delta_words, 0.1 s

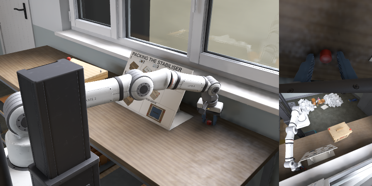R 345 739 1220, 14 96 26, -87 0 49, 42. Base. Camera 758, 0 44 90, 100 -1 0

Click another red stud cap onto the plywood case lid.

R right 0 close 39
